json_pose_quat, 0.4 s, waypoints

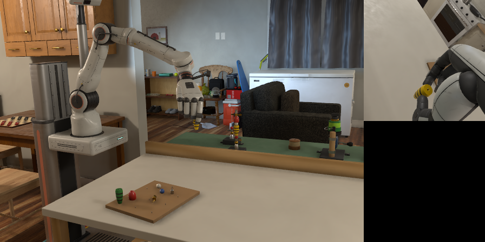R 699 -24 193, 0 -1 -100, 62 -78 1, 8, tips 24 45 154, 25 85 157, 9 62 97, -14 58 86, -30 57 78. Base. Camera 1377 -1389 535, -47 86 -21, 88 47 -3
{"arm": {"position": [0.699, -0.024, 0.193], "rotation": [0.007, 0.945, 0.328, -0.003], "gripper": 0.008, "thumb": [0.024, 0.045, 0.154], "index": [0.025, 0.085, 0.157], "middle": [0.009, 0.062, 0.097], "ring": [-0.014, 0.058, 0.086], "little": [-0.030, 0.057, 0.078]}, "base": [0.000, 0.000, 0.000]}

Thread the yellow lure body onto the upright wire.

{"arm": {"position": [0.699, 0.077, 0.213], "rotation": [0.004, 0.929, 0.369, -0.004], "gripper": 0.004, "thumb": [0.025, 0.047, 0.154], "index": [0.026, 0.083, 0.156], "little": [-0.029, 0.057, 0.078]}}
